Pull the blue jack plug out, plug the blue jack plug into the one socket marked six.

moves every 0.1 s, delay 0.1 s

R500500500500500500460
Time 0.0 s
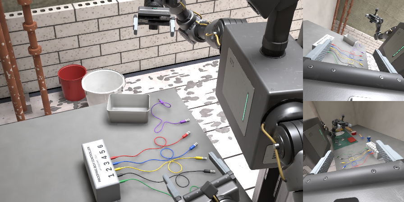C538 R501655535500509400400495500110e544698624 L521671405460507591589482541110e596710333

R496502496501502499460
R488505490503505498460
R478509481506508495460
R468513471509512493460
R465516468510514492460
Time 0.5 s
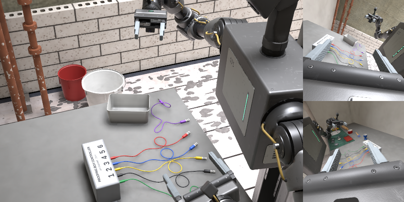C538 R494658529491516402400500509056e540690626 L521671405460507591589482541110e596710333

R468516470509514493460
R472515473508513494500e471474497
R473515473508513494500e455492483
R473516470509513494500e442502472
R473519466510514493500
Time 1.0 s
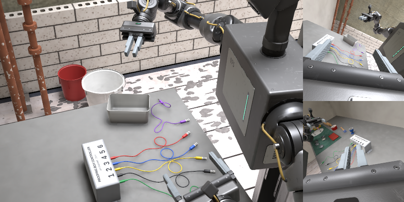C538 R479666514473533409405508531016e522680621 L521671405460507591589482541110e596710333

R473521462511515492500
R475522460511516492500e435479452
R478524458511516492500e441465451
R483527457512517491500e444455448
R488528457512517491500e447449440
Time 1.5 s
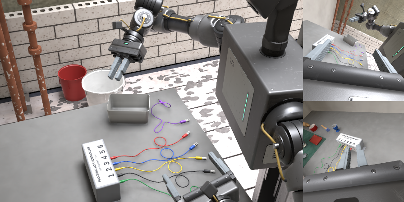C538 R468678494458553426418513556016e492670598 L521671405460507591589482541110e596710333

R493528457512516492500e454443431
R498529457512516492500e461439424
R504531459512516492500e471434416
R511531461512517491500e481433408
R516532463512517491500e493437404
